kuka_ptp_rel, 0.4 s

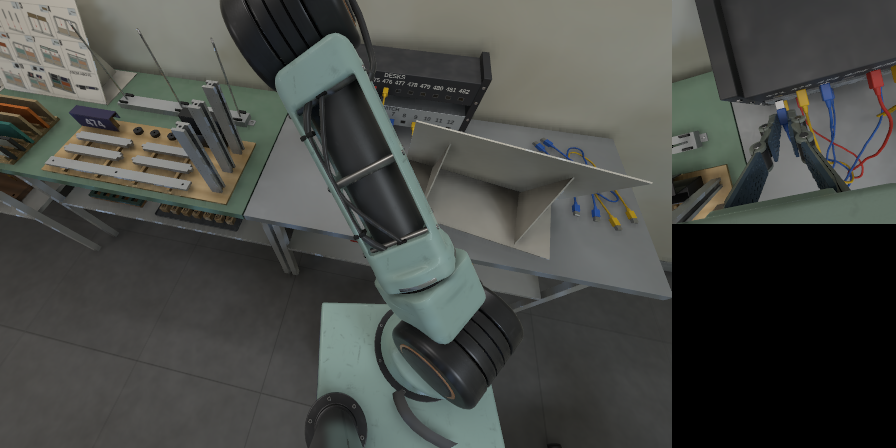R joints -44 48 -42 72 27 53 14, 681 190 939, 32 -6 -95, -18 -98 0, 13. Torso joints 288. Base. Camera -14 137 1406, 49 1 -87, 3 -100 0

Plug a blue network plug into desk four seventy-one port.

PTP_REL {A1 0.76, A2 1.26, A3 -0.64, A4 -2.10, A5 1.03, A6 0.90, A7 -0.27}
GRIP(0.0)
